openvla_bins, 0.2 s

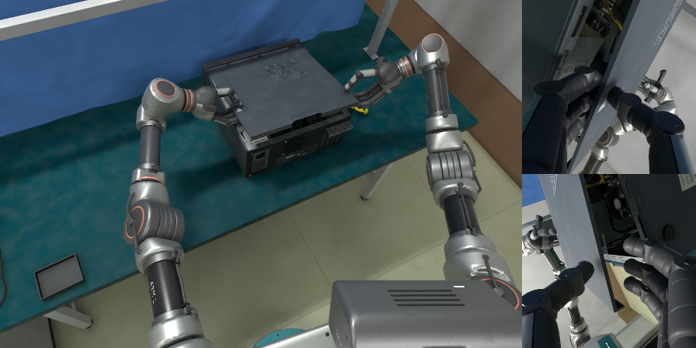R 274 -246 1093, -86 37 34, 50 53 69, 30, tips 0 -25 145, 23 23 146, 0 23 147, -23 22 147. L -68 -194 1048, 79 -1 61, 27 -89 -36, 0, tips 0 6 143, 23 -5 146, 0 -9 146, -23 -14 148. Base. Camera 1786, 5 -49 -87

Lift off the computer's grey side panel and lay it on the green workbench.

113 130 126 128 128 128 43 128 130 128 128 127 128 128 126 128 128 126 128 128 128 128 128 128 128 0 128 128 128 128 128 128 128 128 128 128 128 128 128 128 128
